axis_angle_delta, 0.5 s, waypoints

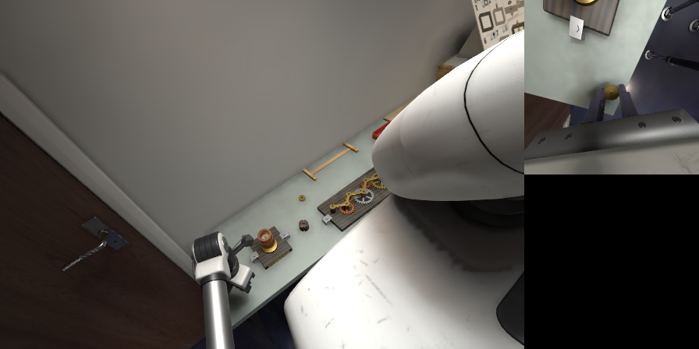R 498 244 74, 1 0 -100, -88 -47 0, 25. Base. Camera 148 202 746, 68 -26 -68, -56 -79 -26

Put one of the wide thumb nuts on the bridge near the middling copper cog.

position: 0.6 -10.7 3.5; rotation: -0.03 0.05 1.00 10.4; gripper: 0.0
